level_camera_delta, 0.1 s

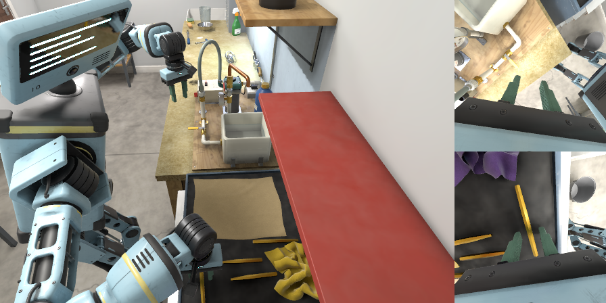R -67 725 300, -1 100 -1, -99 -1 -13, 36. L -189 536 923, 0 100 0, -76 0 -65, 41. Base. Camera 746, 0 67 74, 100 0 0

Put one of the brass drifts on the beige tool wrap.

R500502500 B500500500
